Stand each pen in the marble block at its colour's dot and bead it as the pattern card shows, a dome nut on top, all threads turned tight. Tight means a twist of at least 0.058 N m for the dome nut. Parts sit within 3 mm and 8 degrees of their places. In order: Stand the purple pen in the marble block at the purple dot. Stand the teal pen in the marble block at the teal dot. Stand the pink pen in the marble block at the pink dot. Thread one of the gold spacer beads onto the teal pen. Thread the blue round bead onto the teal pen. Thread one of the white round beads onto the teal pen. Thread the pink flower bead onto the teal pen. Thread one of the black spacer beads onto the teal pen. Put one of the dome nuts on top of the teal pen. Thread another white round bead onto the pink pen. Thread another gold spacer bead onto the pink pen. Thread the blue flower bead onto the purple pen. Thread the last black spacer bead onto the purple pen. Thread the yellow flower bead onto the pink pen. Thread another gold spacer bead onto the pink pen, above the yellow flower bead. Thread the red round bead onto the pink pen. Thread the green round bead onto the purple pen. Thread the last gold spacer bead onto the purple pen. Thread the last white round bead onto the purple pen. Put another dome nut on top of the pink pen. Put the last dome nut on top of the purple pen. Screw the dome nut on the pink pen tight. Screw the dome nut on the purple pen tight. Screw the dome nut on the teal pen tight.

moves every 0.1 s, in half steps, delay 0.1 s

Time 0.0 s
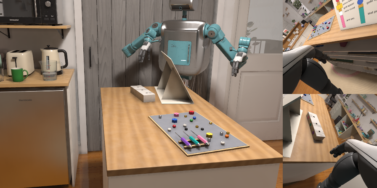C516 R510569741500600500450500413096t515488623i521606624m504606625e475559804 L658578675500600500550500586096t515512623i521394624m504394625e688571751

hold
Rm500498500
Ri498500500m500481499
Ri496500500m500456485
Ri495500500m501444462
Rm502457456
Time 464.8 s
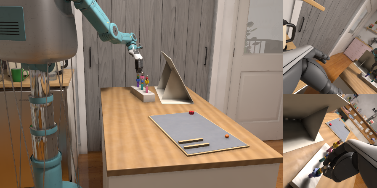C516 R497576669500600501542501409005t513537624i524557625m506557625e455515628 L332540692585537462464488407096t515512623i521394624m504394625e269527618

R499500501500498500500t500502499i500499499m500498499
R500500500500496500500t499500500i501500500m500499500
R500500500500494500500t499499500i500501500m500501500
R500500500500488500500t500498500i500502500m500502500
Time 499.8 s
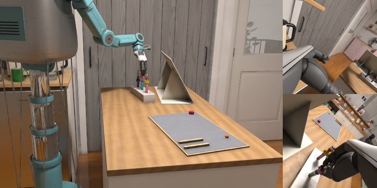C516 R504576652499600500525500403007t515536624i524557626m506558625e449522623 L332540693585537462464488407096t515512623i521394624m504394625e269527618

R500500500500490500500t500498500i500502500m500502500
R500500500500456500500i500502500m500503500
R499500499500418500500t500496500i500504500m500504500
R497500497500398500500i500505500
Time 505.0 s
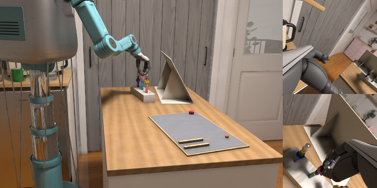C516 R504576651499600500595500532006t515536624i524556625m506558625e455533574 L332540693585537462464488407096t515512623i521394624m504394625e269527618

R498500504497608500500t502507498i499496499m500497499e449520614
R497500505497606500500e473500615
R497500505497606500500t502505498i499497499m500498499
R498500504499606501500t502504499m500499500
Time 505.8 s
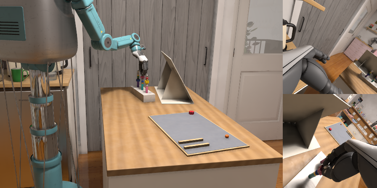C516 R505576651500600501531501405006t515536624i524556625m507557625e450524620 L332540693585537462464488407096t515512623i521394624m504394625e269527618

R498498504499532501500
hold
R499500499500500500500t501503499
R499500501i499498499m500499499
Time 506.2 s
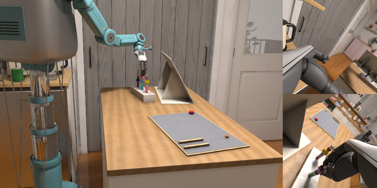C516 R504576652499600500517500401006t515536624i524556625m507557625e452520623 L332540692585537462464488407096t515512623i521394624m504394625e269527618

hold
Rm500499500
Rt501504499i500497499
R500498500500498500500t501502500i500499500m500499500
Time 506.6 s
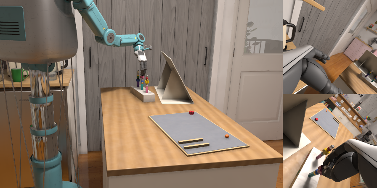C516 R504576652499600500517500401006t515536624i524557625m507558625e451520624 L332540693585537462464488407096t515512623i521394624m504394625e269527618

R500500500500494500500t500499500i500501500m500500499
R500500500500494500500m500501499
R500500500500492500500t500498500i500502500m500502500
R500500500500464500500t500497500i500502500m500503500
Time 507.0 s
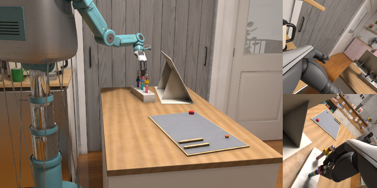C516 R504576652499600500522500402009t515535624i524558625m507559625e451521623 L332540693585537462464488407096t515512623i521394624m504394625e269527618

R499500499500424500500t500496500i500504500m500504500
R497500497500400500500t500496500i500505500
R497500497501394499500
R499502499500394500500i500502500m500501501
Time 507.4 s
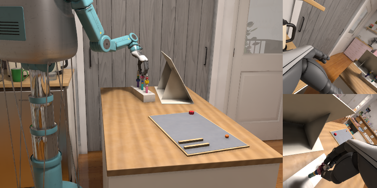C516 R504576651500600500576500436017t515530624i524563625m507563625e446532606 L332540693585537462464488407096t515512623i521394624m504394625e269527618

R500502497500392500500m500501501
R500500497500392500500
R500500497501394501500e541494381
R503500497501394501500
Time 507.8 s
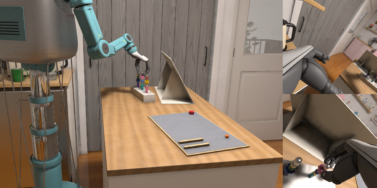C516 R503576651500600499600500509018t515530624i524564625m507564626e450535582 L332540693585537462464488407096t515512623i521394624m504394625e269527618

R503500497501394501500
R504498499501394501500
R506498498501394501500
R506498498501398501500
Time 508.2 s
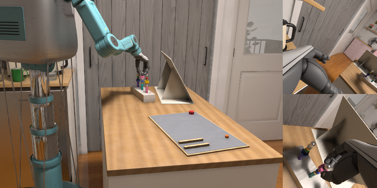C516 R503576651501600498563501578018t515530624i524564625m507564626e466524563 L332540693585537462464488407096t515512623i521394624m504394625e269527618

R504500499503402503500
R507498499503408503500
R513496499501416501500
R513496499501420501500
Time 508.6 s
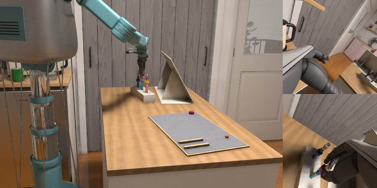C516 R503577650501600499499501600018t515530624i524564625m507564626e484506562 L332540693585537462464488407096t515512623i521394624m504394625e269527618

R511496501501416501500
R508496503501408501500
R504498504501400501500
R503498503500396500500
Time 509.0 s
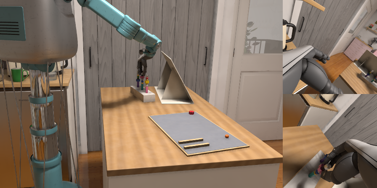C516 R504577650500600500437500578018t515530624i524564625m507564626e486507577 L332540692585537462464488407096t515512623i521394624m504394625e269527618

R503498503499394499500
R503500503499392499500
R503498503500420500500
R501494501497462500500
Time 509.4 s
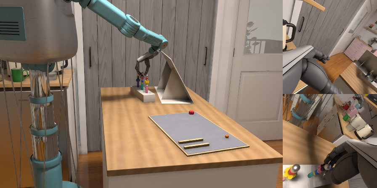C516 R505576651499600502402499518018t515530624i524564625m507564626e485504603 L332540693585537462464488407096t515512623i521394624m504394625e269527618

R503498497
R503500497499500499500
Rt500501500i500499500m500499500
Rt500505500i500495500m500494500
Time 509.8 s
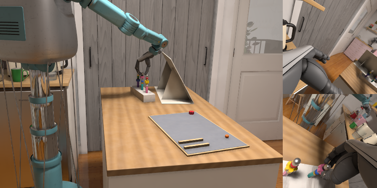C516 R505576651500600501401500514018t515530624i524564625m507563626e484503605 L332540692585537462464488407096t515512623i521394624m504394625e269527618

R500500500500504500500
R500500500500508500500t500505500i500495500m500495500
R501500499500508500500t501504499i500498499m500498499
R501500499500508500500t501510497i499495498m499495497
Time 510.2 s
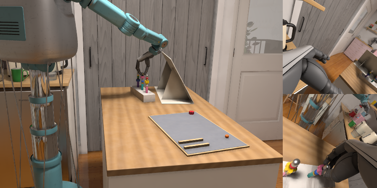C516 R505576651500600501402500518009t515535624i524559626m507558626e485504603 L332540692585537462464488407096t515512623i521394624m504394625e269527618

R500500500500508500500t502515494i499493497m499493496
R500502500500532500500t501513496e510504454
R499502499500572500500t502513495i498492497
R499500496500598500500i498491497
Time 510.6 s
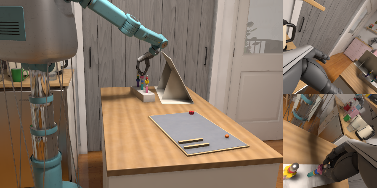C516 R505577651501600500410501543004t514538623i524558625m506555624e487505593 L332540693585537462464488407096t515512623i521394624m504394625e269527618

R499498496500606500500
R500498497501602501500m500496499
R499500499503594500500
R499500499501588499500
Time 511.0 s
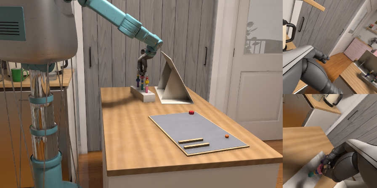C516 R505576650501600499462501593003t514538623i524558625m506556624e488504570 L332540693585537462464488407096t515512623i521394624m504394625e269527618

R496500501503582500500e495486449
R494500502503576500500t502511497i498493498e471526459
R494500502501578501500t502510497m500496498e448558468
R499500501501586501500
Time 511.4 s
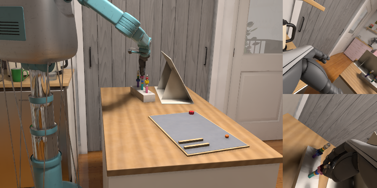C516 R504576651500600499519501598004t514538623i524557625m506556624e483508561 L332540693585537462464488407096t515512623i521394624m504394625e269527618

R500500500501592499500t503509497i498494498m500497499
R500500500499600499500t502508497i499495498m500498499
R500500503499606499500t502507498
R500500503499608499500t502506498m500499499
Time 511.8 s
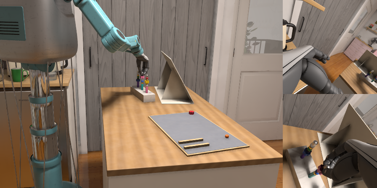C516 R504576651500600500579500561004t514537623i524557625m506556624e465526565 L332540692585537462464488407096t515512623i521394624m504394625e269527618

R498500504500608500500
R498500504500608500500t502507498
R498500504497608500500t502508497m500498499
R498500504497608500500t503509497i498495498m500497499e468502621
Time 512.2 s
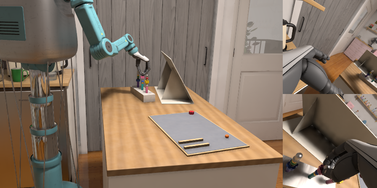C516 R504576651500600501599500487005t514537624i524557625m506556624e450535587 L332540692585537462464488407096t515512623i521394624m504394625e269527618

R497500505499608501500e490484616
R498498504499606501500t503510497i498494498
R498498504499606501500t503511497i498493498m500496499
R498498504499606501500
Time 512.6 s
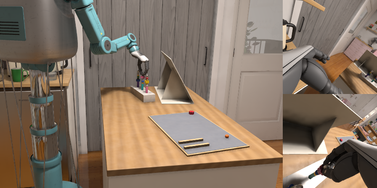C516 R505576651500600501561501421004t515538623i523558625m506556624e448529610 L332540693585537462464488407096t515512623i521394624m504394625e269527618

R497498503497600503500i499492497
R496500504497562503500t502509497i499494498m500497499
R497498503499522501500t502508497m500498499
R497498500500504500500t501505499i499496499m500499500
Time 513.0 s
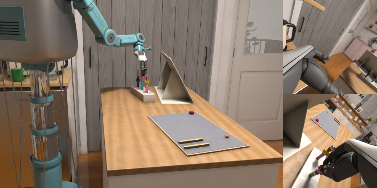C516 R504576652500600500518500402004t515537624i524558625m506556625e452521623 L332540693585537462464488407096t515512623i521394624m504394625e269527618

Rt501503499i499497499m500501500
Rt501502499
hold
hold
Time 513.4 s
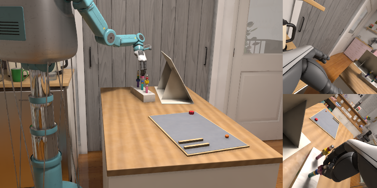C516 R504576652500600500517500402006t515536624i524558625m506557625e452521623 L332540693585537462464488407096t515512623i521394624m504394625e269527618

R500500500t501504499
Rm500499500
R501500501500498500500t500501500i500499500
R501500501500494500500t500499500i500501500m500501500
R500500500500492500500t500498500i500502500m500502500
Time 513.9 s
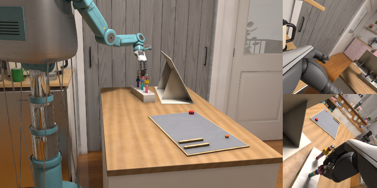C516 R504576652500600500519500402007t514536624i524558626m506557625e452521623 L332540693585537462464488407096t515512623i521394624m504394625e269527618

R499500499500486500500t500498500i500502500m500503500
R499500499500452500500t500497500i500503500m500503500
R499500499500416500500t500497500i500504500m500504500e479554422
R499500499500398500500m500504500
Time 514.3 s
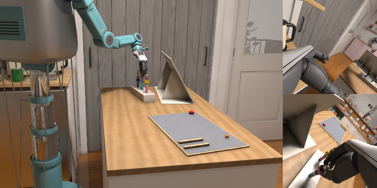C516 R504576652500600500551500414013t514533624i524562625m506561625e449527614 L332540693585537462464488407096t515512623i521394624m504394625e269527618

R497502497500394500500t501498500
R499502499500392500500
R500500497500392500500t501498500e522514379
R500500497501394501500
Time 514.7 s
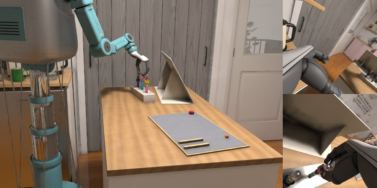C516 R504576651500600499597500476018t515531624i524564625m506563625e450534590 L332540693585537462464488407096t515512623i521394624m504394625e269527618

R500500497501394501500
R501500499501394501500e561466390
R503500497501394501500
R504500499501392501500
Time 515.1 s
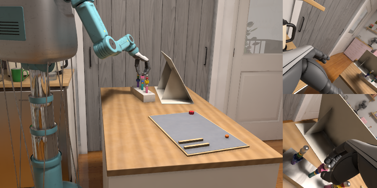C516 R503577651500600498585501552019t515530624i524564625m506564625e462528568 L332540693585537462464488407096t515512623i521394624m504394625e269527618

R506498498501394501500
R506498498503402503500
R506498500503412503500
R508496501501420501500
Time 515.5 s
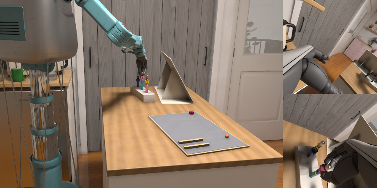C516 R503577650500600499528501596019t515529624i524564625m506564625e481510560 L332540692585537462464488407096t515512623i521394624m504394625e269527618

R511496501501424501500
R513496499501428501500
R511496501501422501500
R508496503501412501500
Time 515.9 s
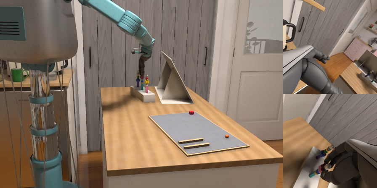C516 R504577650500600499472501596019t515529624i524564625m506564625e488503567 L332540693585537462464488407096t515512623i521394624m504394625e269527618

R504498504503402500500
R503498503501396499500
R503498503500394500500
R503500503499392499500
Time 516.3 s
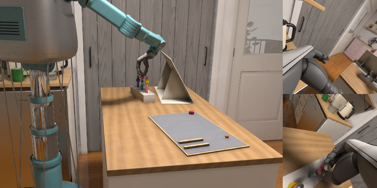C516 R505577651500600501414500552019t515529624i524564625m506564625e487506588 L332540693585537462464488407096t515512623i521394624m504394625e269527618

R501498504499412499500
R503496503497454500500
hold
hold
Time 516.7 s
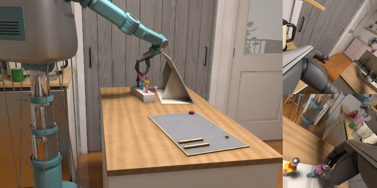C516 R505576651499600501401499514019t515529624i524564625m506564625e485503605 L332540693585537462464488407096t515512623i521394624m504394625e269527618

R501500499499500499500
R500500500499502499500t500504500i500495500m500496500
R500500500499504499500
R501500499500506500500i500495500m500496500
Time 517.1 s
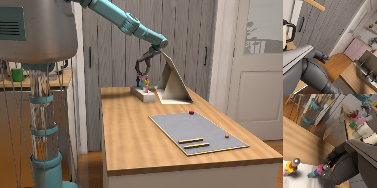C516 R505576651500600500401500515014t515532624i524560626m506561625e485503604 L332540693585537462464488407096t515512623i521394624m504394625e269527618

R501500499500508500500t500503500i500496500m500496500
R500500500500508500500t500503500i500498500
R499500501500506500500
R500502500500526500500t500507498i499495498m500497498
